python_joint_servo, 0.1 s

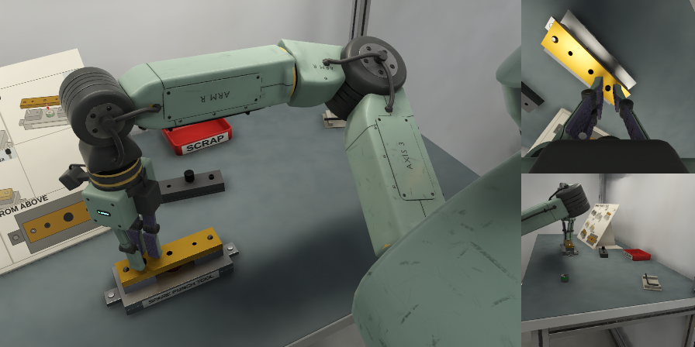R joints 34 113 -72 113 -62 97 48, 582 195 74, 0 -1 -100, -59 81 -1, 16. Torso joints 572. Base. Camera 113 305 587, 63 -44 -64, -58 -81 -2
arm.servo_j([0.589, 1.971, -1.250, 1.969, -1.079, 1.697, 0.841])
arm.gripper.move(0.016)
torso.move(0.572)
base.move(0.000, 0.000, 0.000)

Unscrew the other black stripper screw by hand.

arm.servo_j([0.593, 1.976, -1.252, 1.967, -1.072, 1.686, 1.307])
torso.move(0.571)
